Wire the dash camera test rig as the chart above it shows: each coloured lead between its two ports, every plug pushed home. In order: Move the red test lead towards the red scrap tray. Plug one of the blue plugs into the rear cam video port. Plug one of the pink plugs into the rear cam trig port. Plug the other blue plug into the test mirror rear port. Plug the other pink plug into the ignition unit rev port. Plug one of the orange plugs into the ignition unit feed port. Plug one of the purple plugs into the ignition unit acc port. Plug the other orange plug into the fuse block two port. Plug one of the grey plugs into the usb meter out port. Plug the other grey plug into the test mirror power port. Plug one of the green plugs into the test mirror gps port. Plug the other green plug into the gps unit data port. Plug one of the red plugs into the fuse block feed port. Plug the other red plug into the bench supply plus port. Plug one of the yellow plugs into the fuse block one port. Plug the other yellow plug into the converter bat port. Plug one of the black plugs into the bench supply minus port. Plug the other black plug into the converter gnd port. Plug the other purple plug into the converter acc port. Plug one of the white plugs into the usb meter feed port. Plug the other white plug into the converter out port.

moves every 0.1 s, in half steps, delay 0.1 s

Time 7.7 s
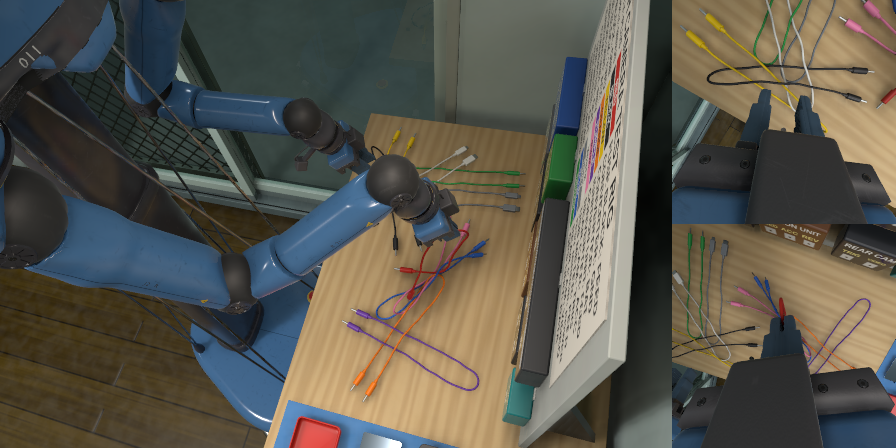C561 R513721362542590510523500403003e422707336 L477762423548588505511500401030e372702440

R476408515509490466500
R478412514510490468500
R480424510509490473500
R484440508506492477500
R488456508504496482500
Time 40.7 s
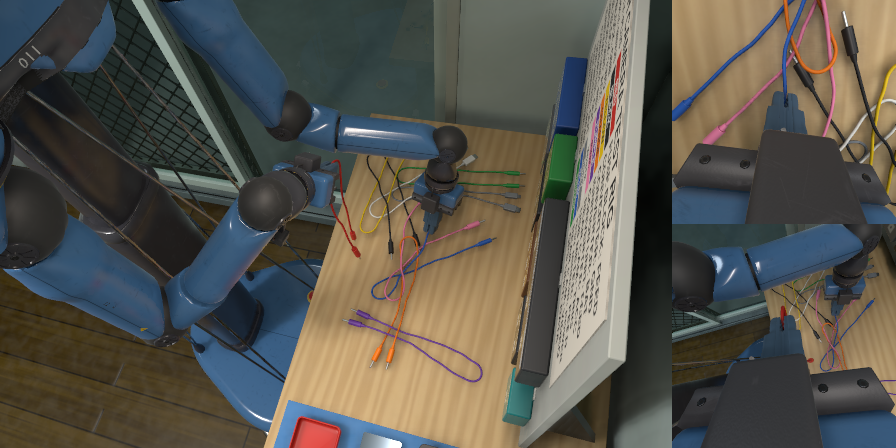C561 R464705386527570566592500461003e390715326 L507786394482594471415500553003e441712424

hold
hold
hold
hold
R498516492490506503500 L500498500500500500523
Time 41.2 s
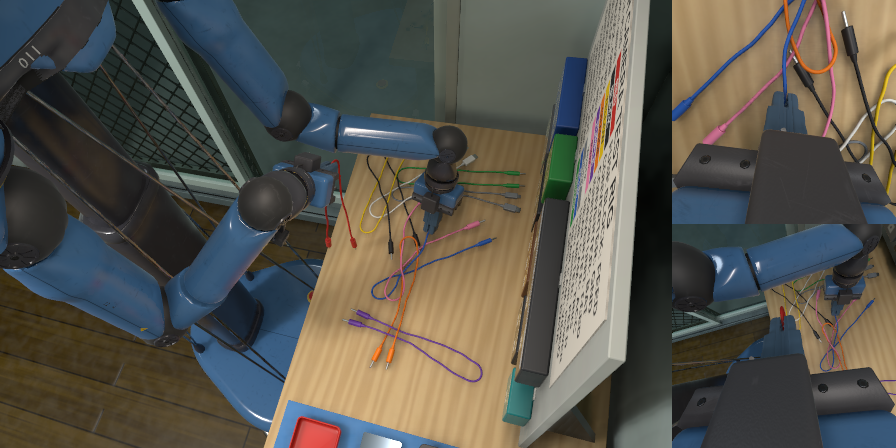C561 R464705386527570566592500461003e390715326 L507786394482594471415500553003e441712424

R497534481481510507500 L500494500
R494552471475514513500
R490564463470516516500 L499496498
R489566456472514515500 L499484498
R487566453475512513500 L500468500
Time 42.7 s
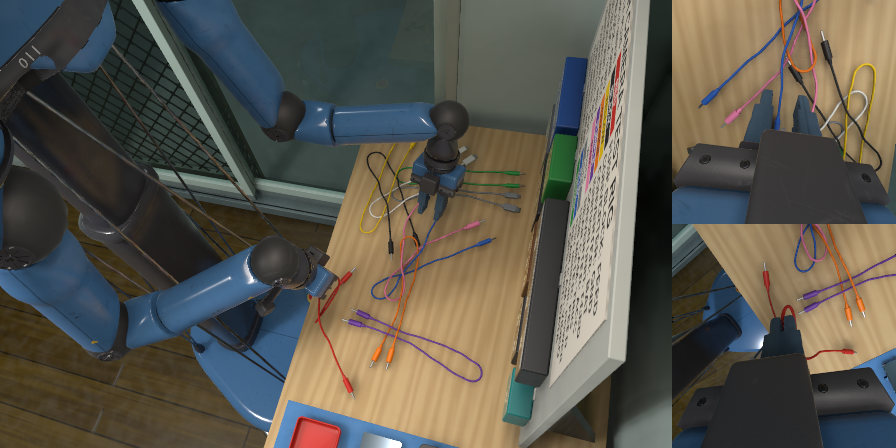C561 R455753350519595523577500436003e366713321 L507767394482594471415500553026e439713425

R488556450500508500500
R488556450497508499500
R488556450497510499500
R487556448500512500500
R490554449500512500500
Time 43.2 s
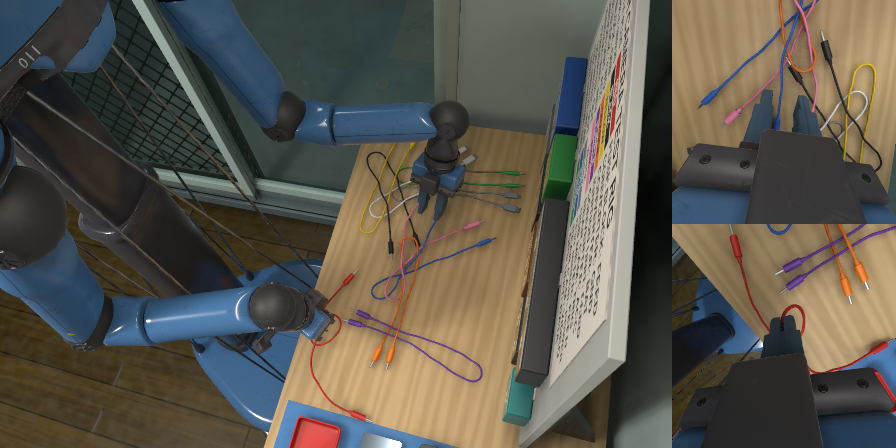C561 R451769336521595522571501430003e359711326 L507767394482594471415500553026e439713425

R491554448497514499500
R493552452497516499500
R492546459500516500500
R493538465500514500500
R496530471498512501500
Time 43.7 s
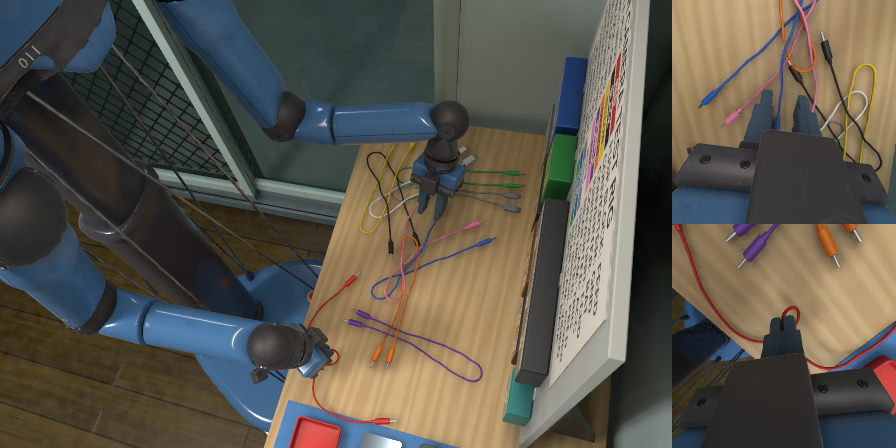C561 R449783323524595519561500421003e359710332 L507767394482594471415500553026e439713425

R498522479498510501500
R497516486500508500500
R496510493
R499502498
hold
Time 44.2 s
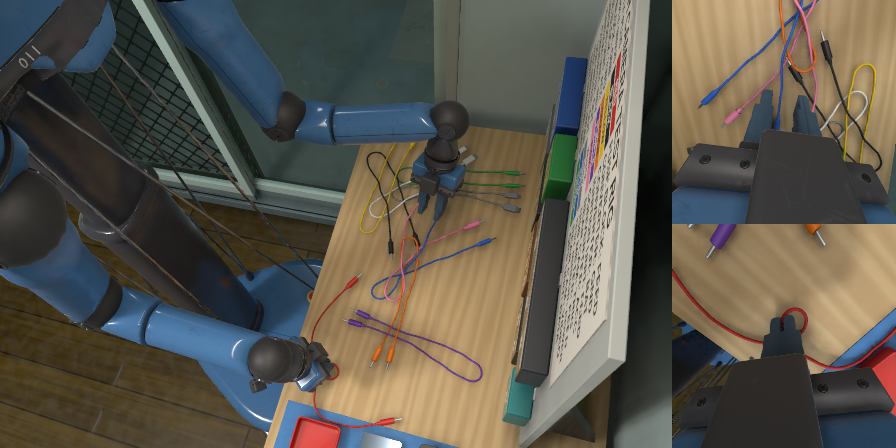C561 R448787320524595517556500417003e360711334 L507767394482594471415500553026e439713425

hold
R500500500500500500517
hold
hold
hold
hold
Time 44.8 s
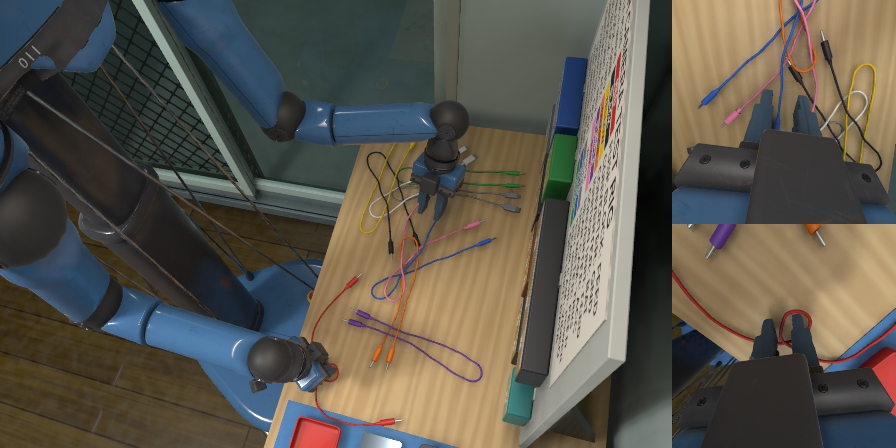C561 R448787320524595517556500417020e360711334 L507767394482594471415500553026e439713425

hold
R500496500
R500484500
R500470500
R498454501
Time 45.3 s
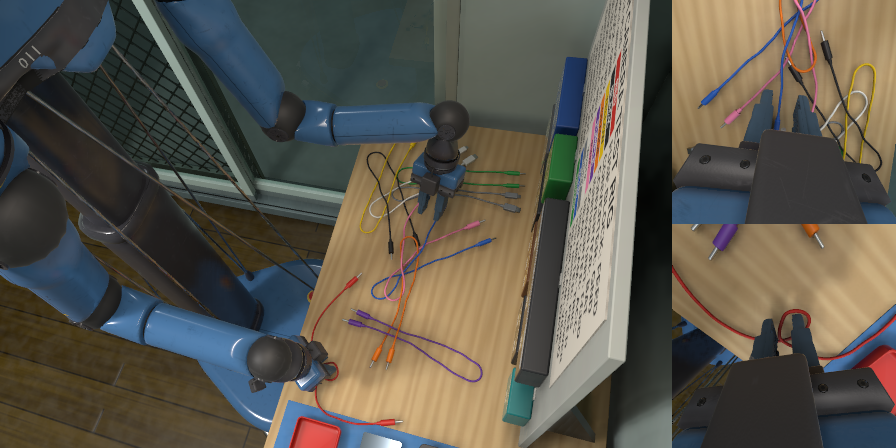C561 R448783320524595517556500417020e360710334 L507768394482594471415500553026e439713425

R500444500
R500446500
R500456500
R500468500
R500478500
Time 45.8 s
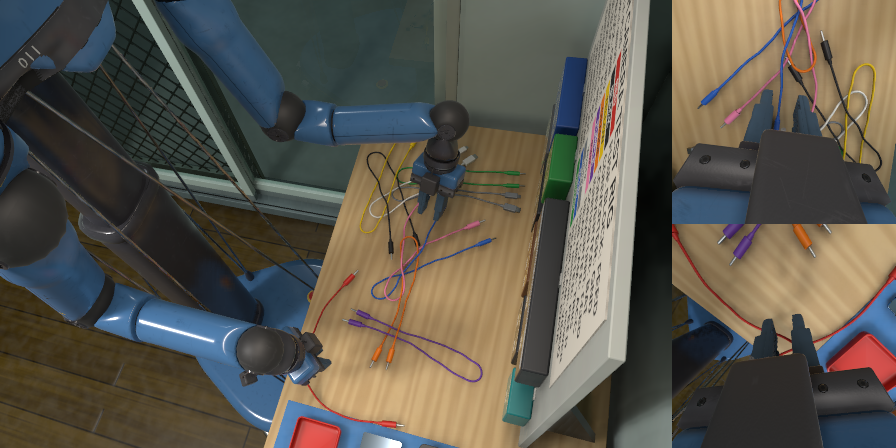C561 R448770320524595517556500417020e358710334 L507767394482594471415500553026e439713425

hold
hold
R500500500
hold
L502500499500496500503
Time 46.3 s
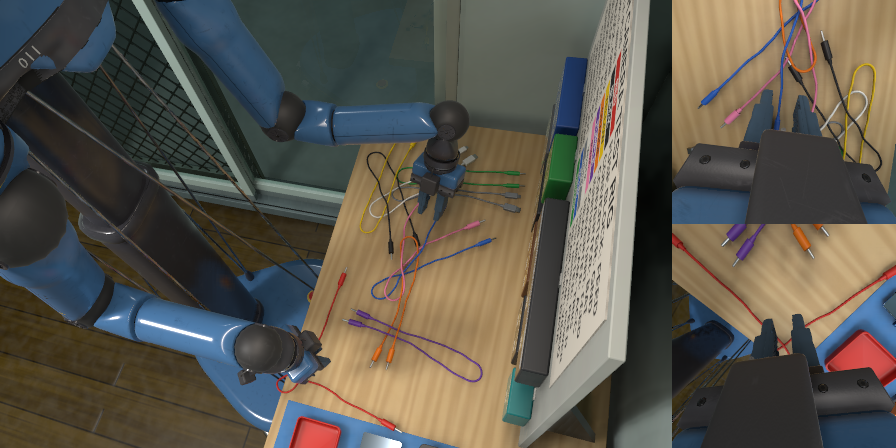C561 R448769320524595517556500417020e358710334 L507767394482594471415500553026e439713425

L507502496500482500500
L515502490498462501500
L525504487496438502500
L533506485496422502500
L536506483496414500500
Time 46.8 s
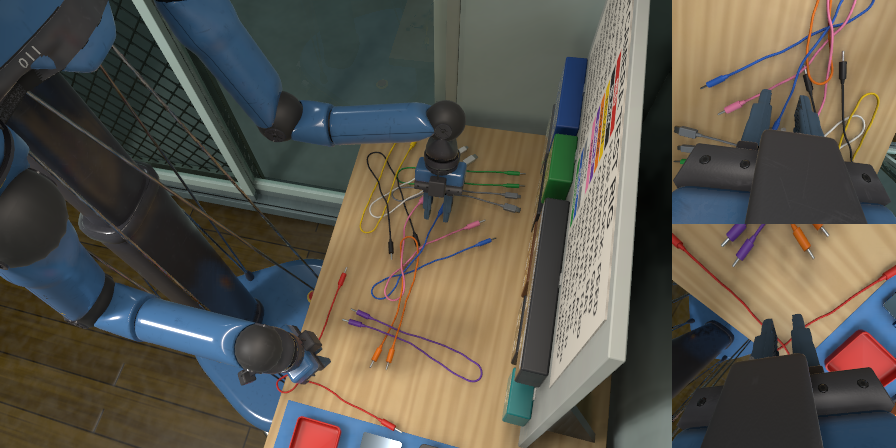C561 R448769320524595517556500417020e358710334 L513769392496593464401500511029e436713425

L538506483496410497500
L539506484496410497500
L538506487496412497500
L536506491496416497500
L534506492495418496500
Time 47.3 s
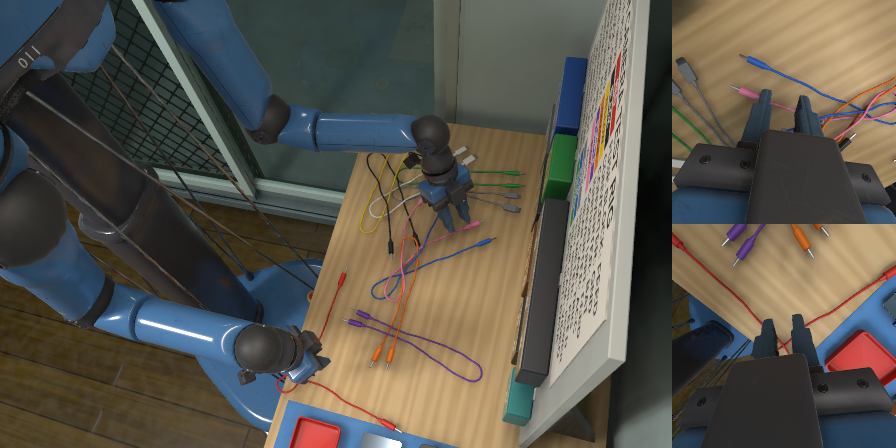C561 R448769320524595517556500417020e358710334 L523770388527592471425500434029e430714425

L530506493497422495500
L529506494498426496500
L529504494498428496500
L527504495498428496500
L525506496500430496500
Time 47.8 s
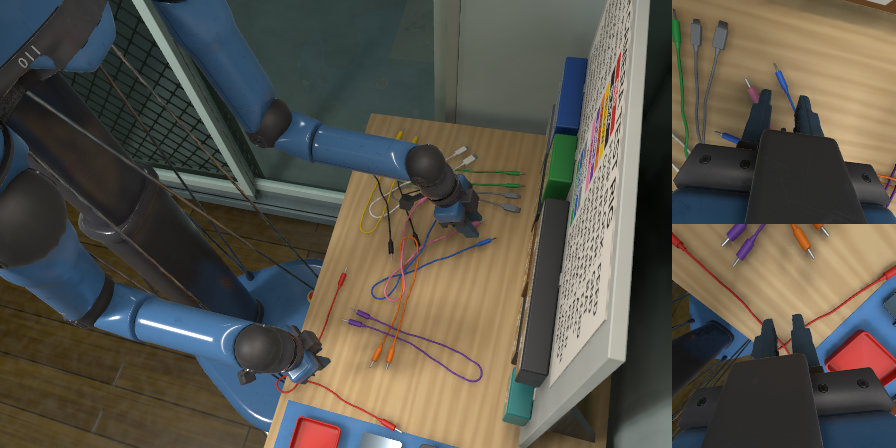C561 R448769320524595517556500417020e358710334 L531772386543590495487500401029e433714422

L521508498500434496500
L517516498500444496500
L512524498501458497500
L506526499500476500500
L502524499
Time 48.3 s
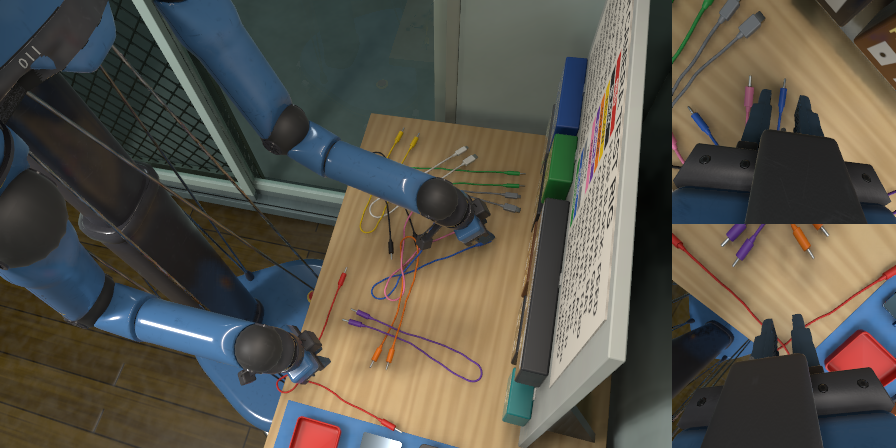C561 R448769320524595517556500417020e358710334 L536777385544589515532501405029e441711415

L498516501
hold
hold
hold
L499514498
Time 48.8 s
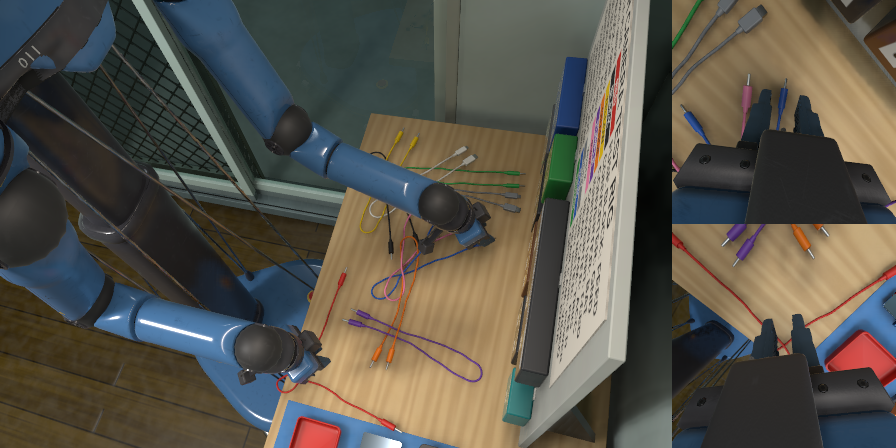C561 R448769320524595517556500417020e358710334 L535779385543589515532500405029e442711415

L501528497499500498500
L502532499
L500530500
L500524500
L500516500
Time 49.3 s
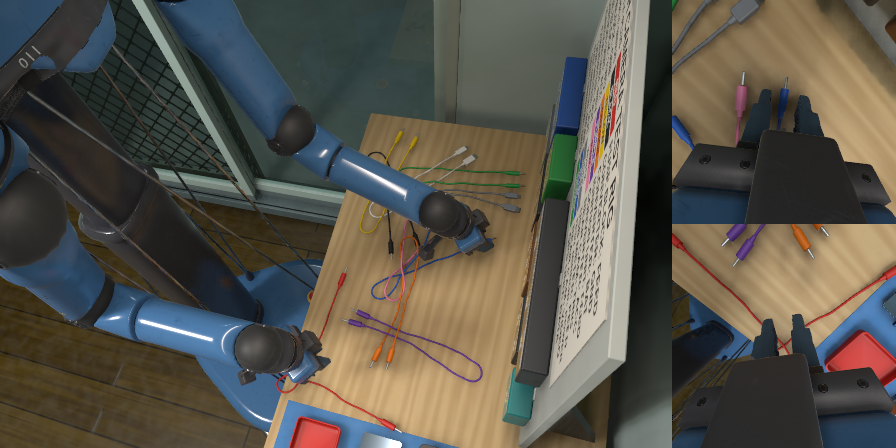C561 R448769320524595517556500417020e358710334 L536787385544589515532500405029e444710414

L500508500
hold
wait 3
L500500500500502500471
hold
L498500501500500500500
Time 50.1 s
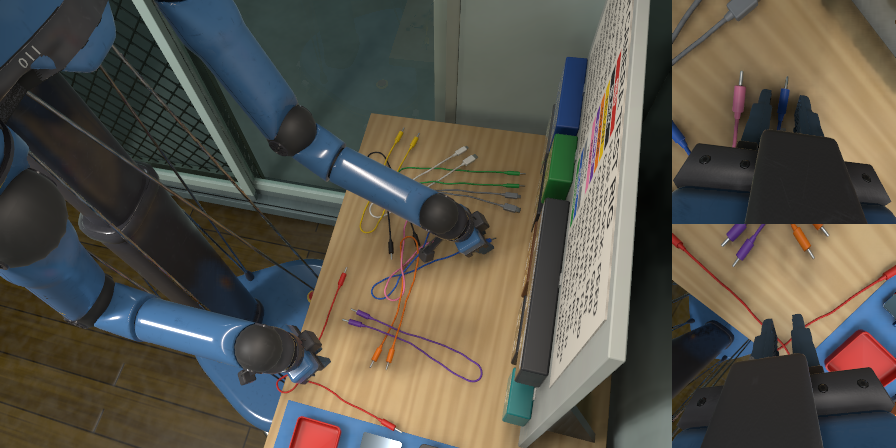C561 R448769320524595517556500417020e358710334 L536788385544589514531500405029e444710414

hold
hold
hold
hold
hold
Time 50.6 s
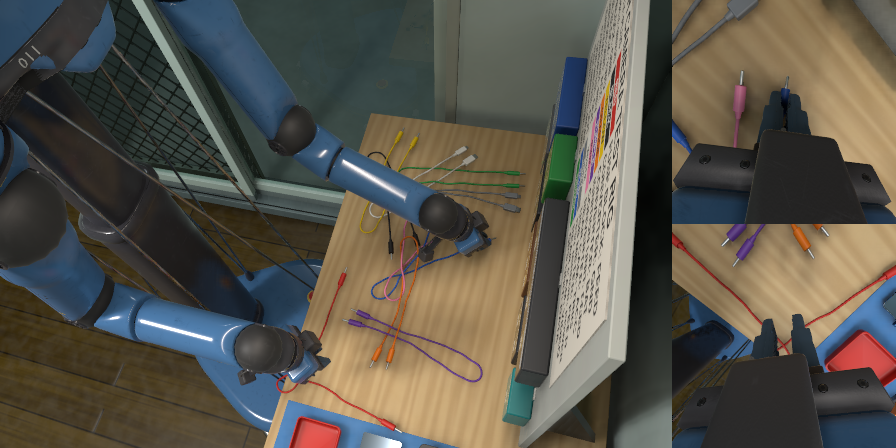C561 R448769320524595517556500417020e358710334 L536788385544589514531500405008e444710414

hold
hold
L500480500
L500460496
L494440476500506500500
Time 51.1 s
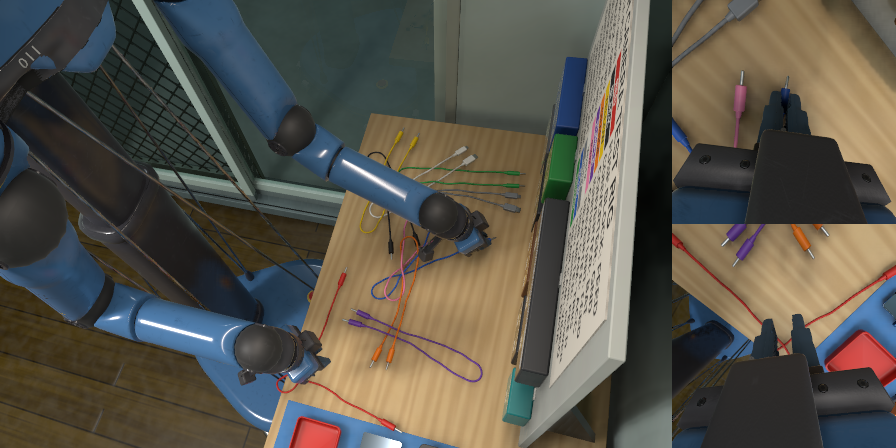C561 R449769320524595517556500417020e358710334 L536785385544589514531500405008e443711414

L485430454500514500500
L476444422500524500500
L468468395502532499500
L466480382502536499500
L465484383500536500500
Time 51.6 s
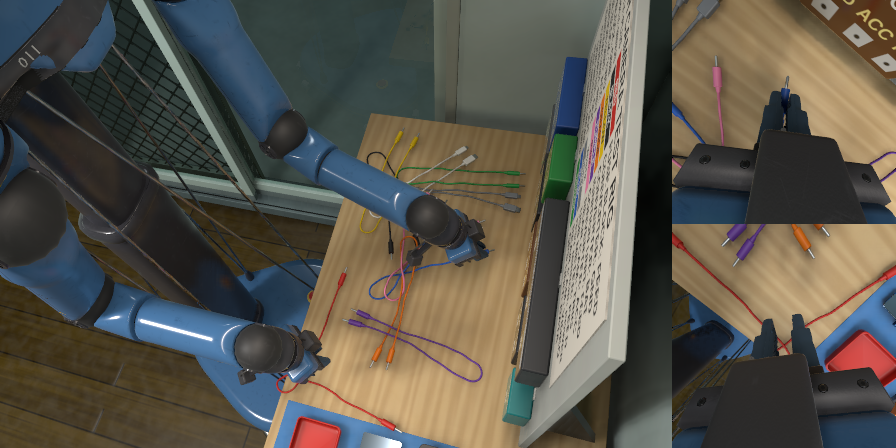C561 R448769320524595517556500417020e358710334 L529772365547588506511501401008e440711410

L465484383498536501500
L465484385498536501500
L477484386498534501500
L492488396498530501500
L515490425498520501500
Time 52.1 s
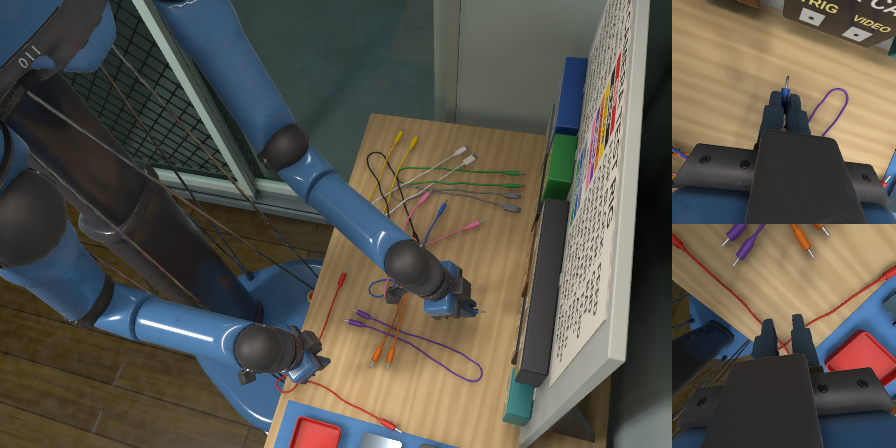C561 R448769320524595517556500417020e358710334 L521768334546588490478500402008e443706398

L533494456500510500500
L538498478
L531498491
L522498495
L515498494
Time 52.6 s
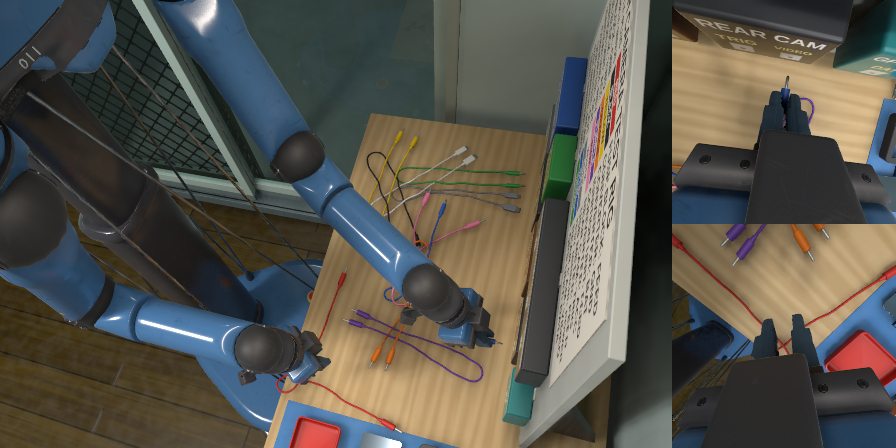C561 R449769320524596517556500417020e358710334 L529767324545588487471500404008e451700391

hold
L502498499
hold
hold
hold
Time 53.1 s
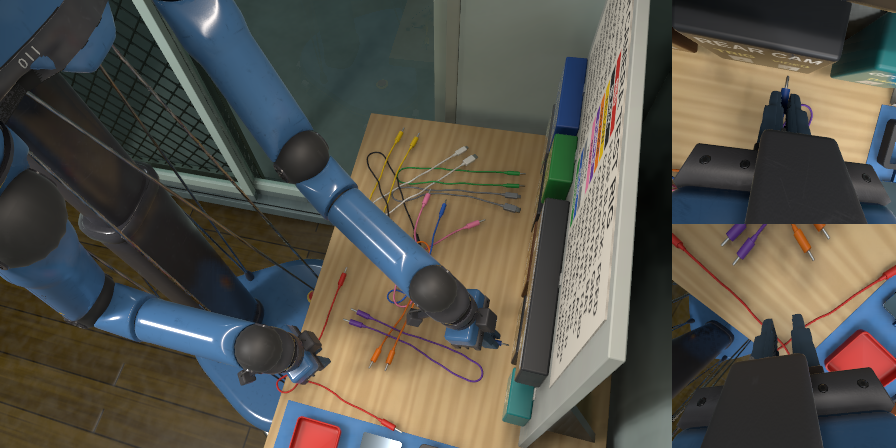C561 R448769320524595517556500417020e358710334 L531767324545588487471500404008e452699390

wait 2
L503500501
L507500501
L511500499498500501500
L510500497
L510500497
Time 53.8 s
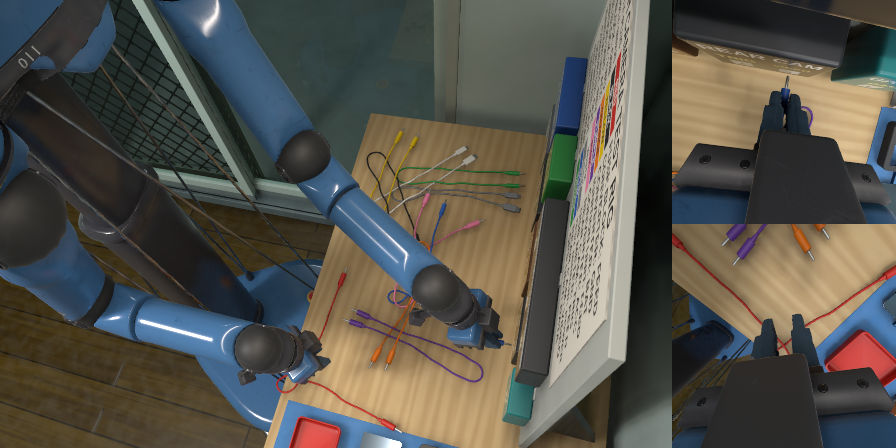C561 R448769320524595517556500417020e358710334 L532767324545588486471500404008e454698389

L510498497
L510498497
L512498498
L514496497
L516496496
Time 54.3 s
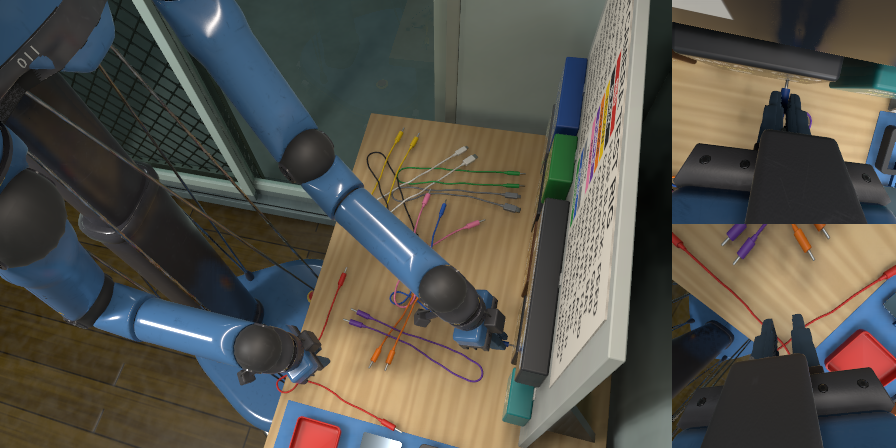C561 R448769320524595517556500417020e358710334 L534767323544589486471499404008e456696388

L516496496
L520496494
L522496495
L526494493
L524496494
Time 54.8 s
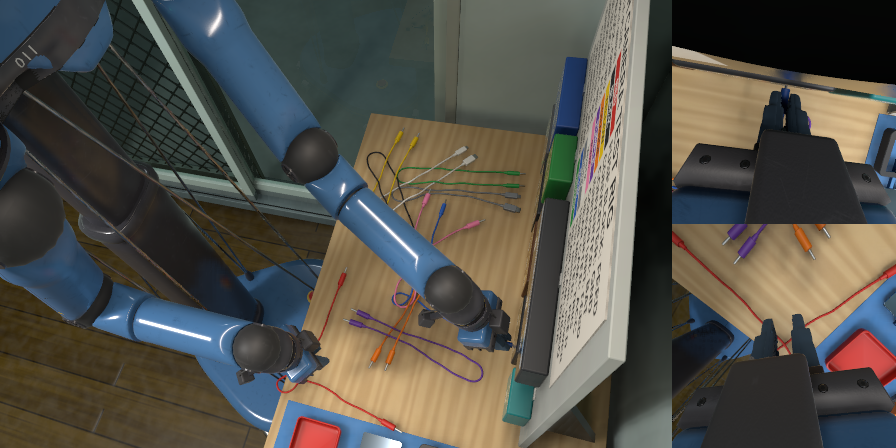C561 R448769320525595517556500417020e358710334 L536767322543589487471500404008e458694386

L526494493
L504502500500500500500
hold
hold
hold
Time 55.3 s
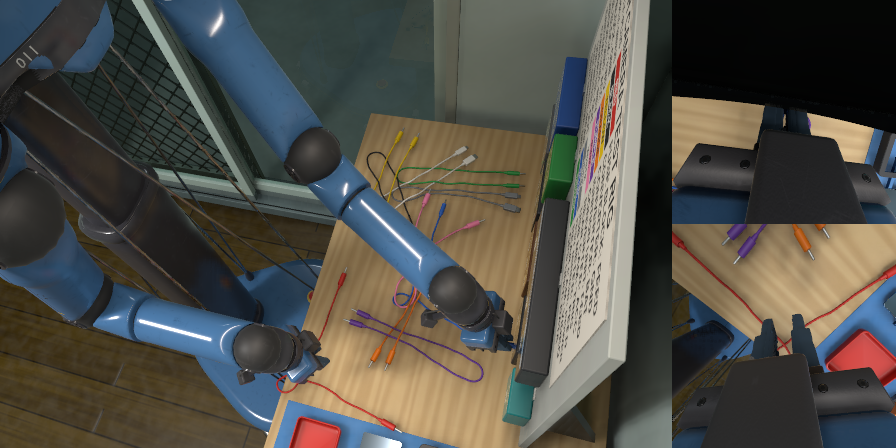C561 R449769320524595517556500417020e358710334 L536767322542590487471500404008e459694386

L504500500
hold
L504500500500500500520
hold
hold
